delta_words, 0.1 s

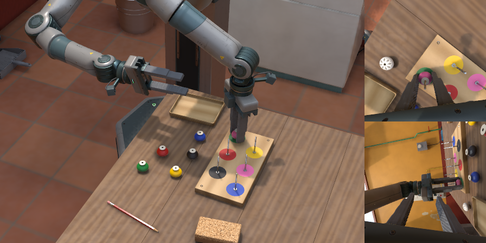R 2 1087 1413, 90 -10 -43, 21 95 21, 56. L 169 1217 1342, 0 100 0, 36 0 -93, 33. Camera 1250, 0 66 75, 100 0 0

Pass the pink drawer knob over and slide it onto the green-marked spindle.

R right 0 L right 0 open 23
